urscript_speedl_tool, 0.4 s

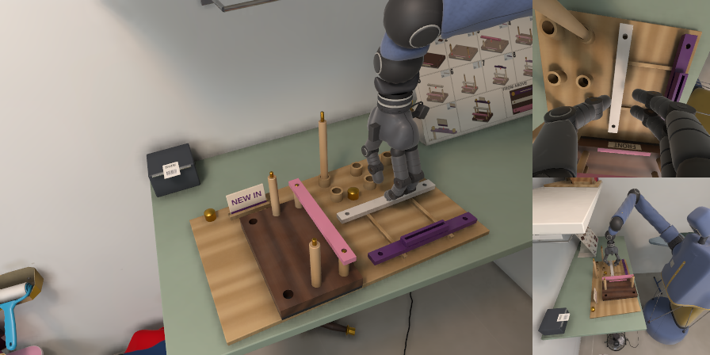R 192 518 602, 0 100 -2, 42 -2 -91, 33, tips 0 -28 177, 15 27 178, -15 27 178. Base. Camera 607, -8 62 78, 99 12 0

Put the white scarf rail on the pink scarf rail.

speedl(in_tool([0.032, -0.013, 0.043, 0.00, -0.02, 0.14]), a=5)
rq_move(200)
set_thumb([0.000, 0.000, 0.000])
set_index([0.000, 0.000, 0.000])
set_middle([0.000, 0.000, 0.000])
set_base([0.000, 0.000, 0.000])
